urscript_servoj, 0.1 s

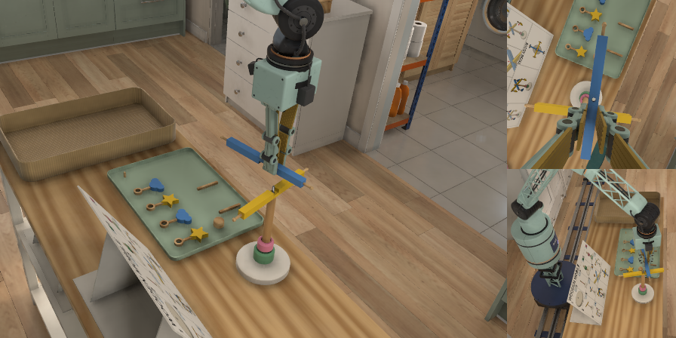R joints 24 38 86 1 56 51, 814 -335 305, 1 2 -100, 97 25 1, 17. Torso joints 155. Camera 195 -1041 946, 51 64 -58, 82 -57 9
servoj([0.4113, 0.6639, 1.4965, 0.0235, 0.9809, 0.8899])
rq_move(231)
set_torso([0.155])

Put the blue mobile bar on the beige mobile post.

servoj([0.4445, 0.6889, 1.4648, 0.0010, 0.9840, 0.8614])
rq_move(241)
